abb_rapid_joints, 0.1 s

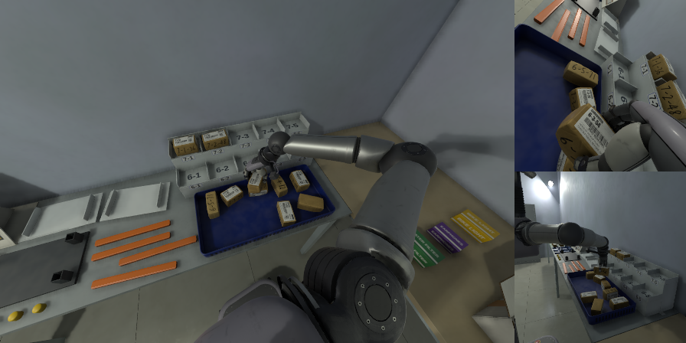R joints 112 74 55 112 -83 -48 -12, 449 -221 149, -14 -10 -99, 70 70 -17, 44, tips 13 10 104, 18 67 105, 3 66 105, -10 67 102. Torso joints 821. Base. Head -29 52. Camera 116 -39 687, 54 -30 -79, -49 -87 0
MoveAbsJ [111.6,74.0,55.2,111.8,-82.6,-48.1,-11.7], vmax, fine, tool0;
g_MoveTo 44.5;
Set_thumb [12.9,9.5,104.5];
Set_index [17.8,66.7,105.1];
Set_middle [3.4,66.5,105.1];
Set_ring [-10.2,66.6,101.9];
Set_torso [821.2];
Set_base [0.0,0.0,0.0];
Set_head [-29.0,52.0];

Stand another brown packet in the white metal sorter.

MoveAbsJ [113.5,66.4,54.3,106.0,-95.5,-48.6,20.2], vmax, fine, tool0;
g_MoveTo 29.5;
Set_thumb [13.4,24.1,102.7];
Set_index [17.7,58.6,104.2];
Set_middle [3.5,60.5,104.1];
Set_ring [-10.0,64.7,101.6];
